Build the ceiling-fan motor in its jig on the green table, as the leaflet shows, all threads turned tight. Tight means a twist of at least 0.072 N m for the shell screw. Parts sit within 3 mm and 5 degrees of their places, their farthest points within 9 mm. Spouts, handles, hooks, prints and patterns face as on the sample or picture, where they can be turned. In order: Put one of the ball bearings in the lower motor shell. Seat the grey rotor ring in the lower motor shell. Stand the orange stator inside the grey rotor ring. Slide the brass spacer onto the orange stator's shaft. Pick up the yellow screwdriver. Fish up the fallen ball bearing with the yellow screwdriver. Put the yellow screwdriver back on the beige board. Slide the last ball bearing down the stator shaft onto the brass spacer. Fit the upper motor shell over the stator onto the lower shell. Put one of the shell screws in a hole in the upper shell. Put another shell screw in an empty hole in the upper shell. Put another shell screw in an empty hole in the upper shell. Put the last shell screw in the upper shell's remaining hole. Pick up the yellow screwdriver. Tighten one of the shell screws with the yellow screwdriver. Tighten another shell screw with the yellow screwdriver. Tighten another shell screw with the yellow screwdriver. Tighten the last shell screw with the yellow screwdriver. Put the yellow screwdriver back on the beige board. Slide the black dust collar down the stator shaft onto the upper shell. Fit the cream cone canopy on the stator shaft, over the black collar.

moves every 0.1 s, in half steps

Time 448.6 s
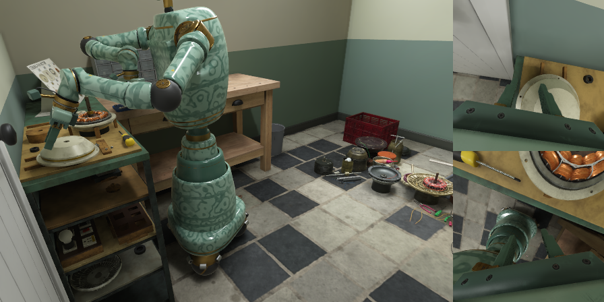C525 R392587558498600493407500538051e335522605 L357586452452585476450496586054e452550450

L544496541529470491500
L547498544533464489500
L548500546538458488500
L548500546539458490500
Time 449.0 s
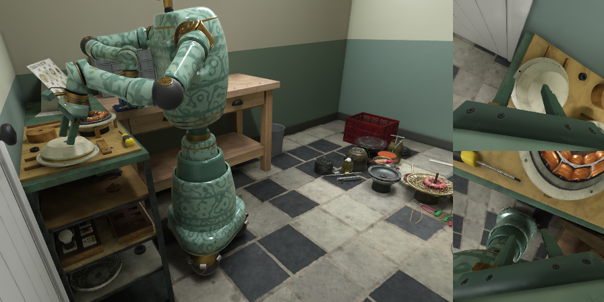C525 R392587558498600493407501538051e335522605 L366586461464592487427481566054e454548449

L548502546538458488500
L548502546539458487500
L548502546539458487500
L546504547538458488500
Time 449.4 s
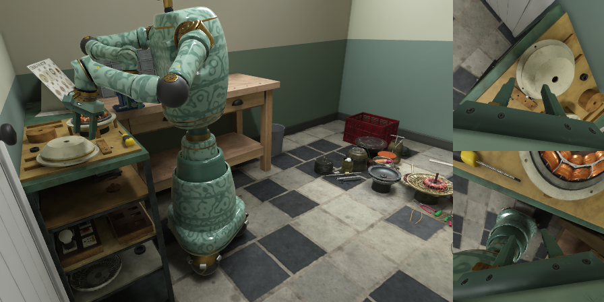C525 R392587558498600493407501538051e335522605 L375586470472596501411474537054e458546447

L546504547539460490500
L545504548539460490500
L544504547539458487500
L542504545539458487500
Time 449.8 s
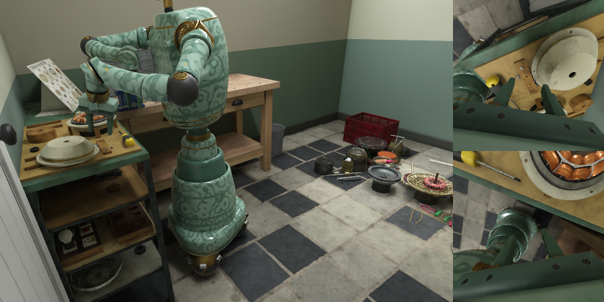C525 R392587558498600493407501538051e335522605 L386587481476595522403477495054e466545446

L544506544539458490500
L542508545537460491500
L541510544536462490500
L538512541536462490500
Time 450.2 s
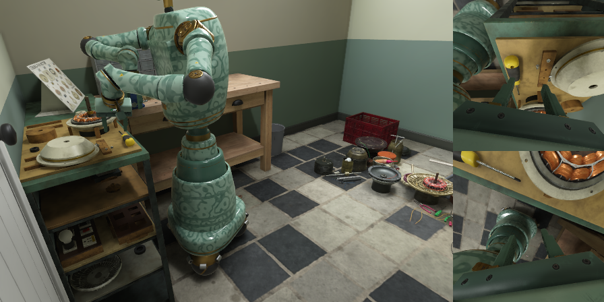C525 R392587558498600493407501538051e335522605 L395589491473588540408490461054e477544446

L533516535530470492500
L529520530522478494500
L520518523513488497500
L511514512504496499500
